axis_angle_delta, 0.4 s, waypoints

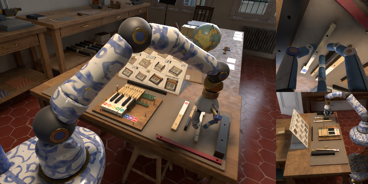R 466 -362 66, 0 1 -100, -6 100 1, 29, tips 0 -23 147, 20 11 147, -20 11 147. Base. Camera -172 -371 585, 75 37 -55, 47 -88 5

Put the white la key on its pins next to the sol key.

position: 0.1 0.5 -3.6; gripper: 2.9; thumb: 0.0 0.0 0.1; index: 0.1 0.0 0.0; middle: 0.1 0.0 -0.1
base: 0.0 0.0 0.0
